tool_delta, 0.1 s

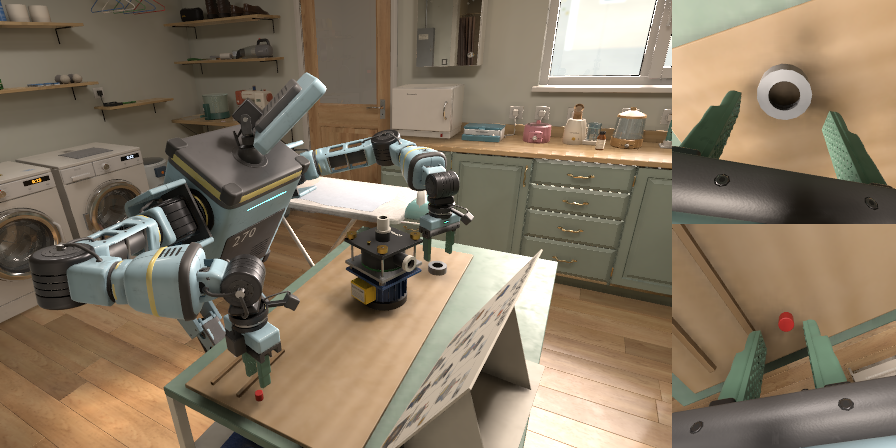R -176 566 614, -1 100 0, 71 0 -70, 34. L 271 563 1074, 0 100 1, -87 1 -50, 72. Base. Camera 633, -2 39 92, 100 5 0

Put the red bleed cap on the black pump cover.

R497501501500500501500 L500500500 B500500500
